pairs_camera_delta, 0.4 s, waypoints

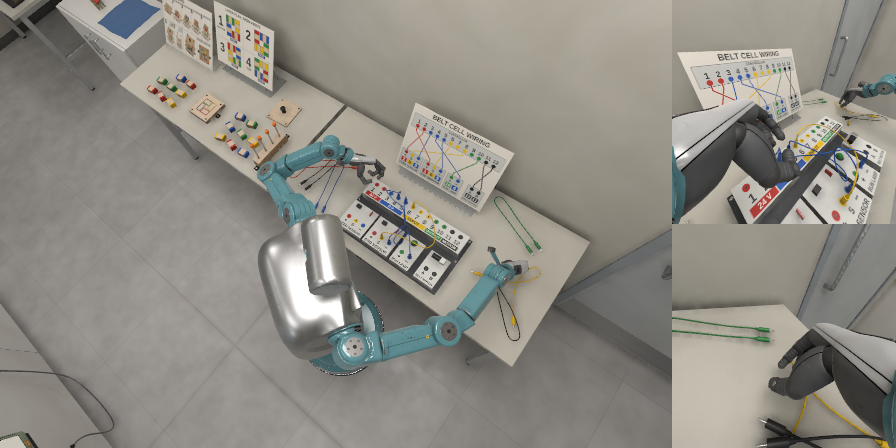R 670 150 1491, 13 -3 99, 99 -3 -13, 9, tips 15 30 124, 15 64 125, 7 44 74. L 152 -163 1503, 40 84 36, -89 44 -6, 9, tips 18 -30 106, 18 -64 108, 6 -44 74. Base. Camera 2387, -13 -39 -91

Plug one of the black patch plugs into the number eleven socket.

R: position x=-72 y=+27 z=+22 rotation rx=-3.1 ry=-9.6 rz=-23.0 grip=+1 thumb thumb_x=+0 thumb_y=+0 thumb_z=+0 index index_x=+0 index_y=+0 index_z=+0 middle middle_x=+0 middle_y=+0 middle_z=+0 | L: position x=+0 y=+0 z=+0 grip=-1 thumb thumb_x=+0 thumb_y=+0 thumb_z=+0 middle middle_x=+0 middle_y=+0 middle_z=+0
